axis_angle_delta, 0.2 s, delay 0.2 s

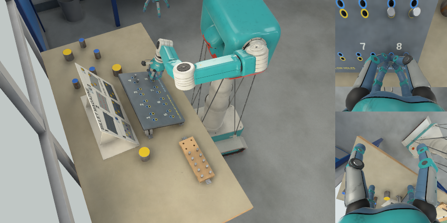R 322 -399 215, 0 0 -100, 0 100 0, 126, tips 0 -73 123, 72 0 123, 0 72 123, -72 0 123. L 444 7 91, 34 7 -94, 78 -58 24, 6, tips 0 8 123, 9 0 122, 0 -11 123, -10 0 123. Base. Camera 625 998 1303, -14 -52 -84, -97 26 0

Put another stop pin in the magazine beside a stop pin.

right position: 0.0 0.0 0.0
left position: 0.2 0.0 -0.4; gripper: 0.0; thumb: -0.1 -1.5 -1.0; index: -2.0 -0.2 -1.3; middle: -0.2 2.6 -1.9; ring: 2.3 -0.2 -1.6
base: 0.0 0.0 0.0
